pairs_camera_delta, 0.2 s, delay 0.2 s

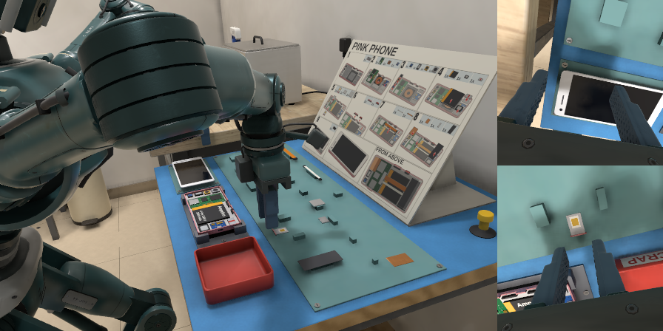R 33 85 642, 8 91 40, 27 37 -89, 26. L -115 -76 949, 9 91 41, 31 36 -88, 66. Base. Camera 376, -9 -91 -40

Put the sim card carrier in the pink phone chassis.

R: position x=+3 y=+2 z=+0 rotation rx=-0.1 ry=+0.0 rz=-0.3 | L: position x=+0 y=+0 z=+0 | base forward=+0 left=+0 turn_left=+0.0
